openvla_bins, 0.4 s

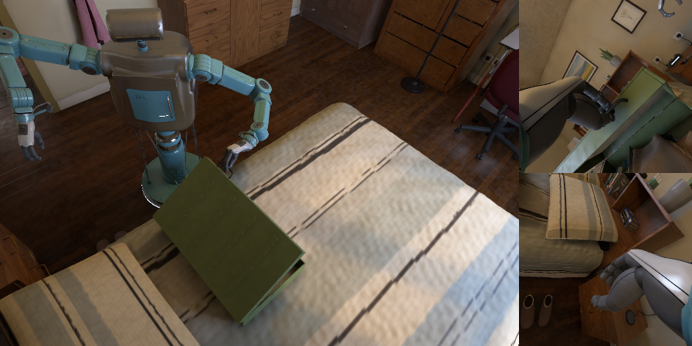R -881 -83 1309, -8 56 83, 1 83 -56, 36, tips 15 21 124, 21 72 125, 4 72 125. L -138 -21 1379, -39 91 16, 48 6 87, 0, tips 15 -41 123, 22 -51 124, 5 -53 125. Base. Camera 1409, 7 -61 -79

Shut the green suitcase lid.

128 128 128 128 128 128 98 128 128 128 128 128 128 128 128 128 135 133 148 124 125 130 0 128 128 128 128 127 128 128 129 128 128 128 128
